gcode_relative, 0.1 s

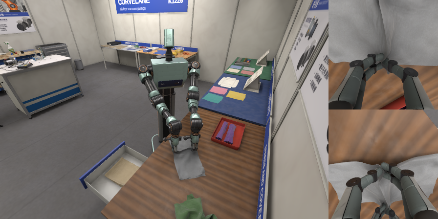R 638 -77 863, -1 0 -100, -100 6 1, 0, tips 0 -10 144, 12 3 147, -12 5 145. L 646 65 862, 1 0 -100, -100 5 -1, 0, tips 0 7 145, 12 -6 146, -12 -4 146. Base. Camera 1366 -274 1716, -83 14 -55, 18 98 -2

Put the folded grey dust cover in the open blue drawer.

T1 G91 G1 X0.2 Y-0.7 Z8.4
T2 G91 G1 X-0.1 Y0.4 Z8.7 A0.0 B0.0 C0.0 S0.2
